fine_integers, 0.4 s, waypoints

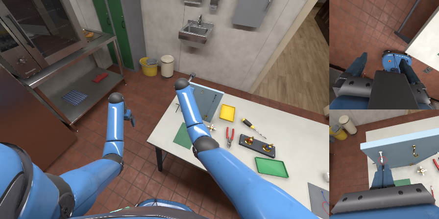R 763 -39 279, 61 -20 -77, -31 -95 0, 5. L 545 330 162, 0 0 -100, 0 -100 0, 94. Base. Camera 105 12 895, 62 10 -78, 15 -99 0
76315,-3934,27897,28240,-4509,10169,537,54456,33015,16189,31415,1,0,9400,0,0,0

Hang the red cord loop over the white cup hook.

77093,-4132,25481,28252,-4500,10179,596,54492,32992,16174,31416,1,-3,9400,3,-17,-3
